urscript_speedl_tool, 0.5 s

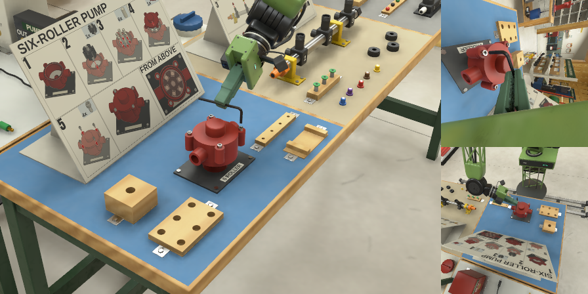R 2 662 1043, -47 48 -74, -18 -88 -45, 4. Camera 795, 1 59 81, 100 -1 0

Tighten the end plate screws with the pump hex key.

speedl(in_tool([0.001, -0.025, 0.011, 0.02, -0.08, 0.01]), a=5)
rq_move(255)
